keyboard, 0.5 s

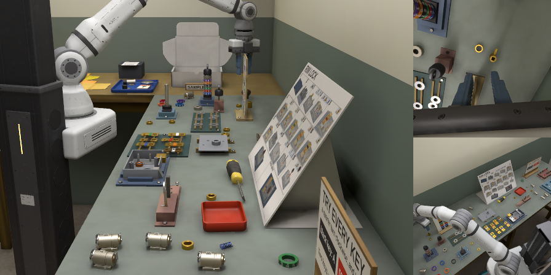R 142 307 1882, 0 100 0, 94 0 33, 28. Base. Camera 452, 0 29 96, 100 0 0

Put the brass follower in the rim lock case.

> d19 f72 w4 q3
